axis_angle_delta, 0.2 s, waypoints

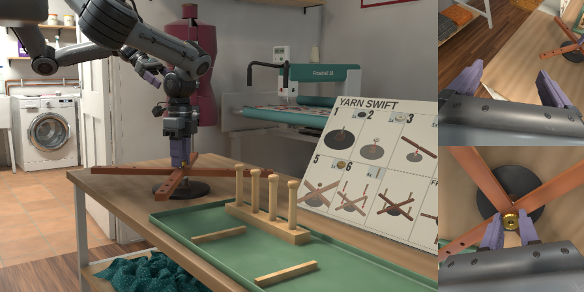R 350 -372 86, 0 0 -100, 88 48 0, 29. L 538 83 286, 40 -72 -56, -90 -43 -9, 94. Base. Camera -208 -1422 331, 54 83 -17, 84 -55 0

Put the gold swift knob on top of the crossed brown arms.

right position: 0.1 -0.1 0.0; rotation: 0.03 0.00 1.00 0.2; gripper: 4.0
left position: 0.0 0.0 0.0
base: 0.0 0.0 0.0
